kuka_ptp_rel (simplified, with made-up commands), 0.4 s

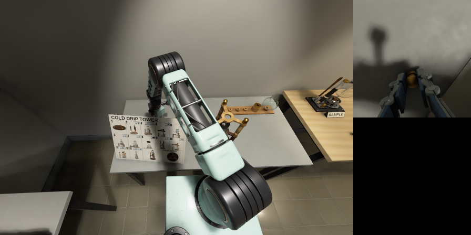R joints -25 69 0 80 1 30 75, 536 239 756, 1 1 -100, -77 -64 -1, 21. Torso joints 449. Base. Camera -7 133 1575, 58 -2 -82, -4 -100 0

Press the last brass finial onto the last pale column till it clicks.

PTP_REL {A1 -0.94, A2 -10.84, A3 -0.40, A4 8.16, A5 0.48, A6 2.70, A7 0.29}
GRIP(10.0)
